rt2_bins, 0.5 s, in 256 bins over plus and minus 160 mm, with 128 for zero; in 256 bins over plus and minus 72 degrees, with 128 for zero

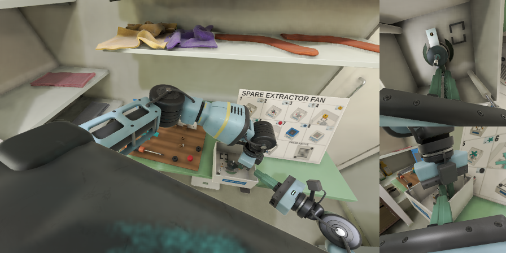R 388 -125 950, 47 84 -25, 87 -49 0, 0. L 430 -73 898, 0 0 -100, 98 -20 0, 8. Base. Camera 114 33 1419, 61 27 -74, 41 -91 0

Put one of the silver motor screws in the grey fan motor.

0 128 128 128 128 128 128 255 128 128 127 128 128 30 255 128 128 128
